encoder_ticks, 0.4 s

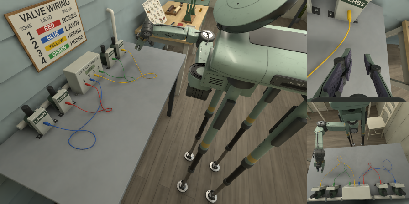R joints 89 104 -82 104 71 -75 16, 733 -385 129, 46 -43 -77, -6 -89 46, 28. Torso joints 592. Base. Camera 239 665 726, 22 -65 -72, -94 -35 3
3063,3234,1116,3231,2860,1200,2232,28,592,0,0,2048

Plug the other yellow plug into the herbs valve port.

3120,3223,1134,3267,2873,1227,2218,28,592,0,0,2048
